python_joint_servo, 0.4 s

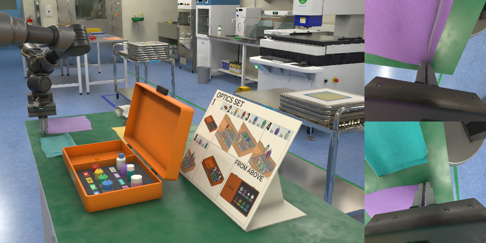R joints 82 0 -119 106 -63 -15 130, 378 -39 14, 0 0 -100, -90 44 0, 5. L joints 85 20 -121 97 -59 -9 -129, 478 170 14, 0 0 -100, -90 43 0, 2. Torso joints 786. Base. Camera -403 -1617 543, 69 67 -28, 69 -72 0
right.servo_j([1.436, 0.008, -2.084, 1.844, -1.106, -0.265, 2.262])
right.gripper.move(0.005)
left.servo_j([1.482, 0.343, -2.104, 1.701, -1.022, -0.153, -2.248])
left.gripper.move(0.002)
torso.move(0.786)
base.move(0.000, 0.000, 0.000)

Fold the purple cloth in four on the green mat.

right.servo_j([1.438, 0.004, -2.081, 1.846, -1.110, -0.263, 2.269])
right.gripper.move(0.000)
left.servo_j([1.485, 0.347, -2.103, 1.710, -1.025, -0.153, -2.245])
left.gripper.move(0.001)
